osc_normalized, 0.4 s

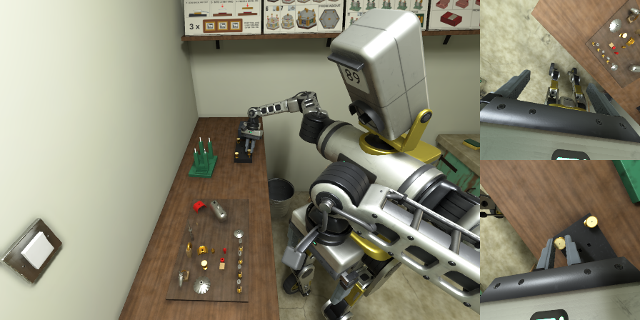R 76 -636 78, 28 21 -94, 60 -80 0, 20. L 379 140 378, 0 0 -100, 0 -100 0, 110. Base. Camera 596 275 809, -36 -71 -61, -88 47 -3

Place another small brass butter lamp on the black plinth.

[-0.010, 0.000, -0.039, 0.001, 0.014, 0.000, 0.74, 0.000, 0.000, 0.000, 0.000, 0.000, 0.000, -1.00, 0.000, 0.000, 0.000]
